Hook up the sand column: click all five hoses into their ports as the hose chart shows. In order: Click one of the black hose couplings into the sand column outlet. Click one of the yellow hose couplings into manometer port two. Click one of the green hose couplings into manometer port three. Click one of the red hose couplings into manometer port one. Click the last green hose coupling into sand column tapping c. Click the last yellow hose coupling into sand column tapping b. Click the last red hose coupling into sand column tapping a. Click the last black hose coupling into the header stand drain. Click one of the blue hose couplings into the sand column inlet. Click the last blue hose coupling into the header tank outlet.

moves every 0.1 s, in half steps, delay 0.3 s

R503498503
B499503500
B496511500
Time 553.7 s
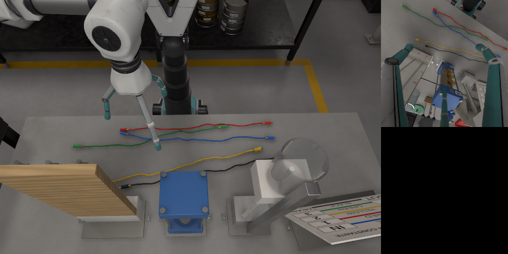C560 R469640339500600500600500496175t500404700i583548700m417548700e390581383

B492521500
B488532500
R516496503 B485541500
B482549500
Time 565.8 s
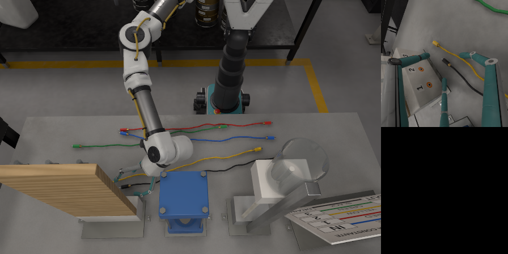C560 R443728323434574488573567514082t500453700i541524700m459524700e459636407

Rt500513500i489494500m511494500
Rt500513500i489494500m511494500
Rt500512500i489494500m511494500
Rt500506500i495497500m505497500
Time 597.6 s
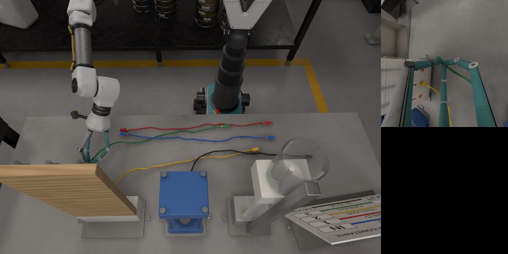C560 R408717337471575440532567567009t500483700i508502698m492501698e416622460

R527514445498452501500
R522520436498454501500e516558459
R513516443496462501500e515564468
R508512460496474499500e512558479
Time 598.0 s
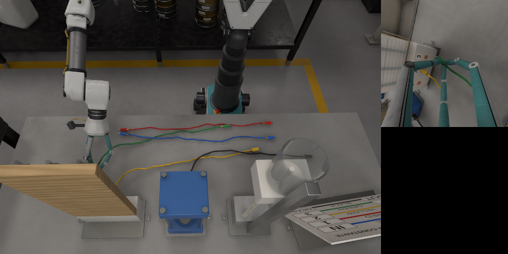C560 R413718331487575435515566574009t500483700i508502698m492501698e416623458

R506504479e508540491
R508500491497492499500
hold
hold
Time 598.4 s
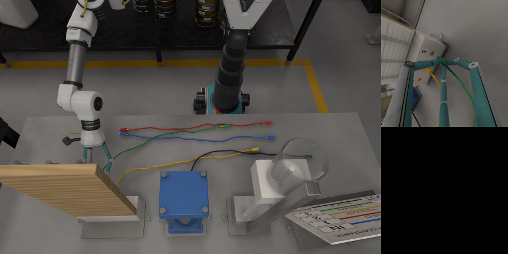C560 R416722321500575433500567575009t500483700i508502698m492501698e419632452

hold
R505496503
hold
hold
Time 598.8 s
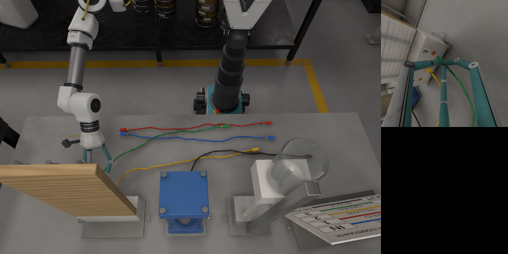C560 R416722320502574433499567574009t500483700i508502698m492501698e419633452

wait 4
R505496488
R503496476501500502500
R506500473
R507502481
R507502489
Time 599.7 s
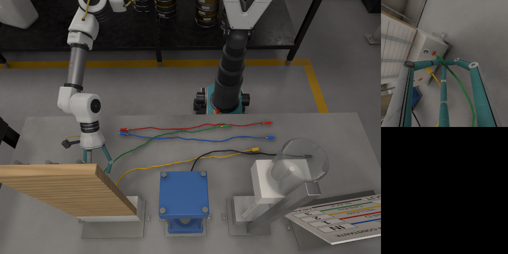C560 R416722318502574433498567574009t500483700i508502698m492501698e420634450

R506502494
R508502493
R508500493
R503490489
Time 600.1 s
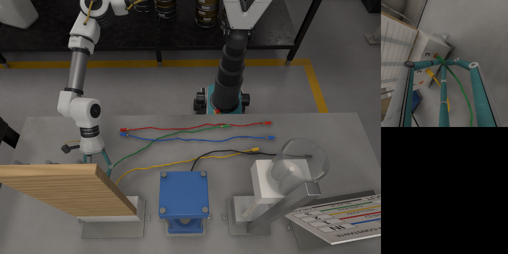C560 R417723315501575433498567575009t500483700i508502698m492501698e421635447

R500480485
R499478484
R501480483
R504486486
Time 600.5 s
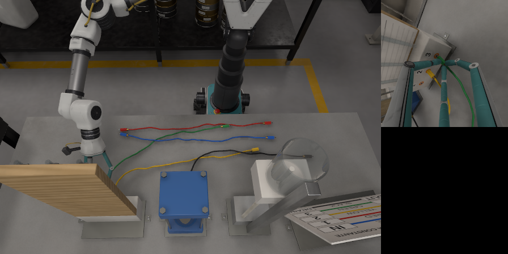C560 R417724314501575434498566575010t500483700i507505698m492504698e422636446

R505490488
hold
hold
hold
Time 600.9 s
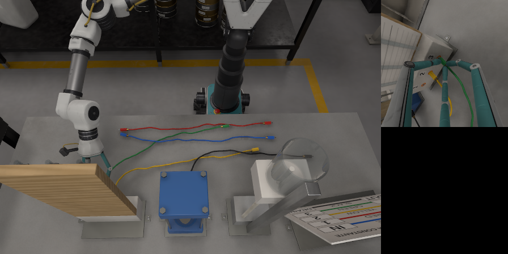C560 R416722313501575434498566575013t500483700i507508699m492507699e423635445

hold
R505490490
R505488488
R505484484
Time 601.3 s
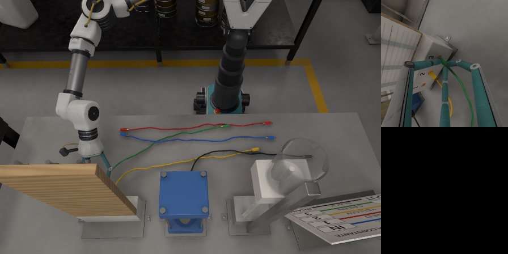C560 R416722313501575434498566575013t500483700i507509699m492507699e423635445

R504482480
R505482477
R507484477
R508488479
R508492480
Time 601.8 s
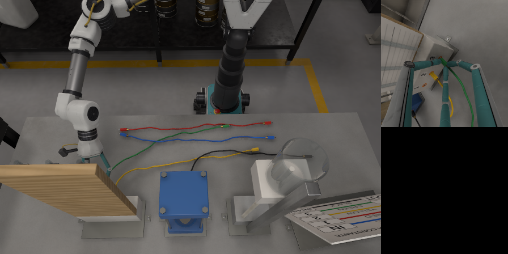C560 R416721312501575434498566575016t500483700i506511699m492510699e423635444

R508496485
R506496487
R505500496
R504502507
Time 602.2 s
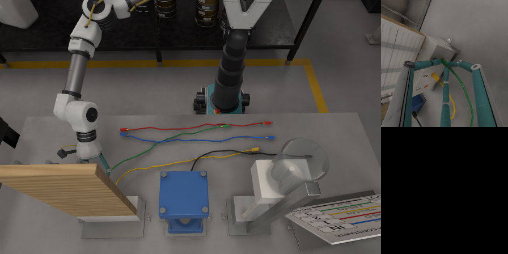C560 R416720311501576434498566576017t500483700i507512699m492511699e424635443

R503504516
R502506520
R502504518
hold
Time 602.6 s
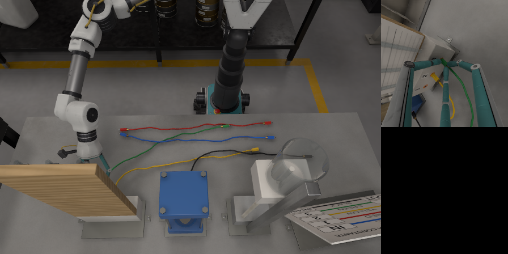C560 R416721311501575434498566575014t500483700i507509699m492509699e424636443

R502498512
hold
hold
hold
